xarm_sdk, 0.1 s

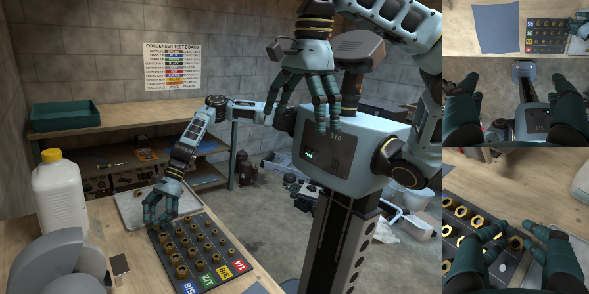R 631 -158 62, 56 33 -77, 50 -86 0, 21, tips 19 -19 131, 19 18 131, -19 20 131, -19 -20 132. L 443 158 452, 0 0 -100, 0 -100 0, 112, tips 19 66 131, 19 -66 131, -19 -66 131, -19 66 131. Base. Camera 819 489 581, -49 -78 -38, -86 52 5
right.set_servo_cartesian([631.4, -158.5, 62.1, -179.8, -40.1, 30.1])
right.set_gripper_position(158)
right.move_thumb(18.6, -18.8, 130.8)
right.move_index(18.6, 18.2, 131.1)
right.move_middle(-18.6, 20.0, 131.4)
right.move_ring(-18.6, -19.8, 131.5)
left.set_servo_cartesian([443.2, 157.8, 452.0, -180.0, 0.1, 0.0])
left.set_gripper_position(850)
left.move_thumb(18.6, 66.1, 131.0)
left.move_index(18.6, -66.1, 131.0)
left.move_middle(-18.6, -66.1, 131.0)
left.move_ring(-18.6, 66.1, 131.0)
base.move(0.0, 0.0, 0.0)

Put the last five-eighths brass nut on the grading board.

right.set_servo_cartesian([630.9, -158.6, 57.2, -179.7, -40.0, 29.6])
right.set_gripper_position(162)
right.move_thumb(18.6, -19.0, 130.8)
right.move_index(18.6, 18.5, 131.2)
right.move_middle(-18.6, 15.2, 129.6)
right.move_ring(-18.6, -15.0, 129.7)
left.set_servo_cartesian([442.8, 157.8, 452.2, -180.0, 0.1, 0.0])
base.move(-0.1, 0.0, 0.0)
